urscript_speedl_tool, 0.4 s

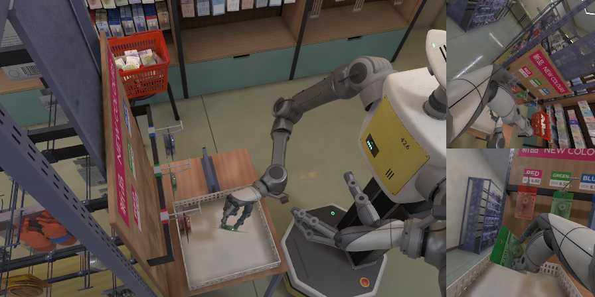R 19 1083 432, -43 65 -63, -77 -62 -11, 26, tips 13 19 134, 17 74 135, 7 48 68, -11 47 60. L 192 580 290, -44 18 88, 79 -38 48, 104, tips 9 10 133, 25 -112 135, 6 -113 135, -11 -113 131. Camera 1252, 0 82 57, 100 0 0

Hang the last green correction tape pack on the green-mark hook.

speedl(in_tool([-0.016, 0.060, -0.053, -0.29, 0.00, 0.65]), a=5) # right
rq_move(228) # right
set_thumb([0.000, 0.000, 0.000]) # right
set_index([0.000, 0.000, 0.000]) # right
set_middle([0.000, 0.000, 0.000]) # right
set_ring([0.000, 0.000, 0.000]) # right
speedl(in_tool([0.000, 0.000, -0.001, 0.00, 0.00, 0.00]), a=5) # left
rq_move(0) # left
set_thumb([0.000, 0.000, 0.000]) # left
set_index([0.000, 0.000, 0.000]) # left
set_middle([0.000, 0.000, 0.000]) # left
set_ring([0.000, 0.000, 0.000]) # left
